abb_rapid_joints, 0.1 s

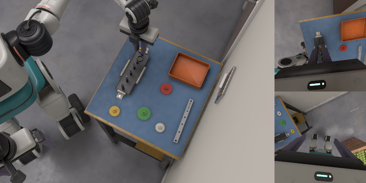R joints 125 1 -89 79 -56 98 -99, 367 61 1101, 0 0 -100, 0 -100 0, 128. L joints 95 128 -85 121 92 -99 -66, 168 552 908, 1 0 -100, 86 51 1, 18. Torso joints 304. Base. Camera 616 292 1950, -28 14 -95, 53 85 -3
T_ROB_R: MoveAbsJ [125.2,1.2,-88.9,79.2,-55.5,97.7,-99.2], vmax, fine, tool0;
T_ROB_R: g_MoveTo 128.0;
T_ROB_L: MoveAbsJ [95.1,128.2,-84.6,121.4,92.1,-99.3,-66.2], vmax, fine, tool0;
T_ROB_L: g_MoveTo 18.4;
Set_torso [304.1];
Set_base [0.0,0.0,0.0];

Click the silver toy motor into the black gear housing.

T_ROB_R: MoveAbsJ [125.1,1.3,-88.9,79.4,-55.6,97.7,-99.2], vmax, fine, tool0;
T_ROB_L: MoveAbsJ [94.9,129.2,-85.6,122.1,91.8,-98.4,-66.5], vmax, fine, tool0;
T_ROB_L: g_MoveTo 0.2;
Set_base [-0.3,0.1,0.0];
